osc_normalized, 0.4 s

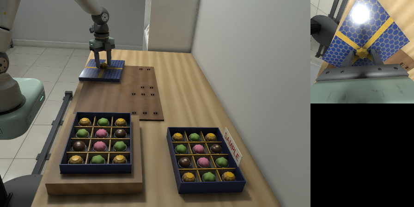R 376 331 45, 4 -3 -100, 76 64 1, 52. Base. Camera 491 -796 528, 12 84 -52, 99 -8 8

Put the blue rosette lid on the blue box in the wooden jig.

[-0.001, -0.001, -0.024, 0.000, 0.000, 0.000, 0.78, 0.000, 0.000, 0.000]
